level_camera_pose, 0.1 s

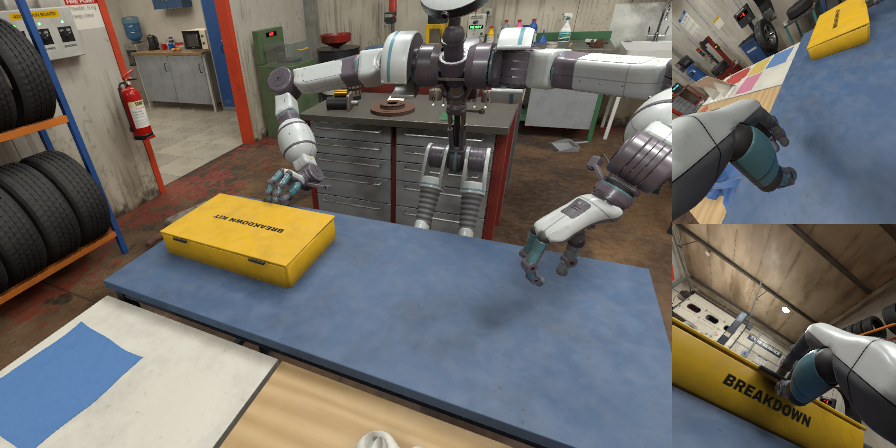R -241 586 1163, -43 37 -82, -18 -93 -33, 5, tips 22 46 153, 30 71 155, 6 72 155. L 393 514 635, 0 100 -1, 98 0 19, 40, tips 21 -28 153, 30 -88 155, 6 -88 155. Base. Camera 668, -4 51 86, 100 7 0
R440646541457537418482407467005t500500500i500500500m500500500 L598628409500600499598500519040t500500500i500500500m500500500 B500500500

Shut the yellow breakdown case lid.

R440648541458539418481408466000t502522492i499484494m501486493
